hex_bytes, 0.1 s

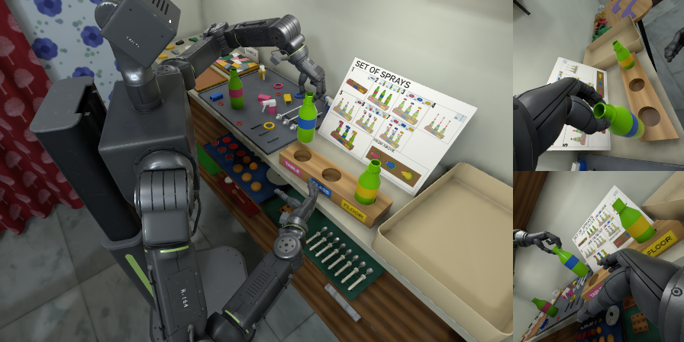R 80 632 561, -35 0 94, 94 0 35, 81, tips 13 -10 103, 18 89 104, 3 90 105, -11 90 102, -24 88 86. L 145 501 811, 0 100 0, -88 0 47, 20, tips 13 -21 104, 20 -54 105, 5 -53 105, -8 -36 47, -18 -35 43. Base. Camera 1569, -3 71 70, 100 4 0

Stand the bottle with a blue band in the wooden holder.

8007FE7FC8008008000008008008008008008008008008008008008008008008008A77068077FD7F8893EE3800800800800800800800800800800800800800800800800800800
